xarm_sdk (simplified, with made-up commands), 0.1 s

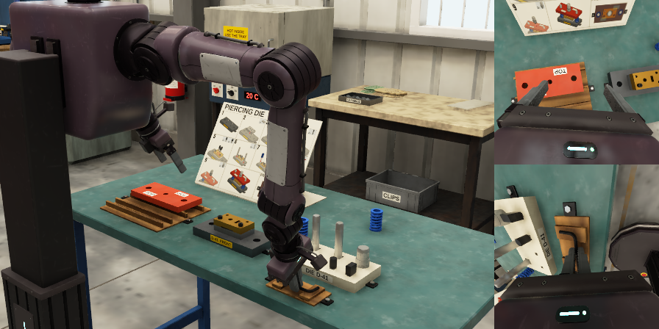R 272 -419 28, 44 12 -89, -90 1 -44, 5. L 412 135 169, 49 -13 -86, -25 -97 0, 110. Base. Camera -762 -1142 724, 73 61 -31, 64 -76 0
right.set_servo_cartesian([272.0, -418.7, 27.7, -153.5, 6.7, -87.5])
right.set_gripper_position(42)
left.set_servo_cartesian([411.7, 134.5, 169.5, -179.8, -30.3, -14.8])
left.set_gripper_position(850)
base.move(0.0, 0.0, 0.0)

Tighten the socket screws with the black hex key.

right.set_servo_cartesian([272.3, -418.8, 26.9, -153.6, 6.7, -87.5])
right.set_gripper_position(165)
left.set_servo_cartesian([412.1, 134.6, 169.5, -179.8, -30.3, -14.8])
base.move(-0.1, 0.0, 0.0)
